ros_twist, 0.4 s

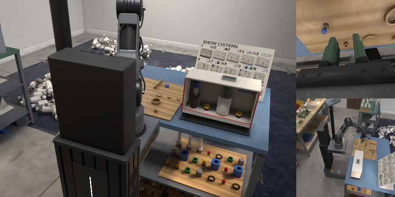R 441 135 128, 0 -1 -100, -3 -100 1, 30. Base. Camera -730 -365 701, 83 29 -48, 35 -94 3

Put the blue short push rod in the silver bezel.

twist: {linear: {x: -0.016, y: 0.135, z: -0.112}, angular: {x: 0.00, y: 0.00, z: 0.00}}
gripper: {position: 0.030}
cmd_vel: {linear: {x: 0.000, y: 0.000}, angular: {z: 0.000}}
